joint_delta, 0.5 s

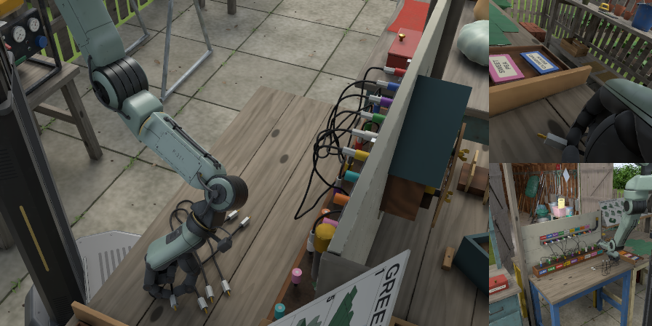R joints 61 26 53 -39 -94 139, 198 -528 20, -8 -28 -96, -98 19 3, 0, tips 22 43 129, 25 63 131, 8 52 83, -14 49 74. Torso joints 822. Base. Camera 163 -1175 980, 21 70 -68, 96 -29 0

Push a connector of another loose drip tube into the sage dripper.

R452413704414448479501t501505498i501496497m500500501r500500502 B500500500
